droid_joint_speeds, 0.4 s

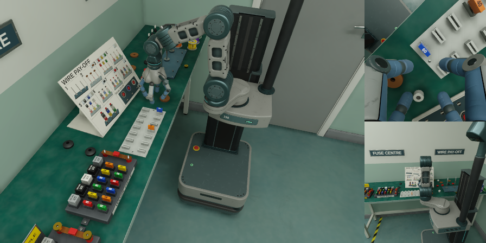R joints 29 65 1 125 -1 53 -7, 190 -375 94, 1 -2 -100, 7 -100 2, 65, tips 0 -40 158, 45 0 158, 0 44 158, -45 0 158. Torso joints 522. Base. Camera 1109 -48 869, -70 -14 -70, -24 97 5

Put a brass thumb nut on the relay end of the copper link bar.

[0.59, 0.25, -0.17, 0.21, 0.01, -0.02, -2.15, 0.75, 0.000, 0.017, 0.001, -0.017, 0.000, 0.001, 0.000, -0.017, 0.001, 0.019, 0.000, 0.001, 0.000, 0.000, 0.000, 0.000]
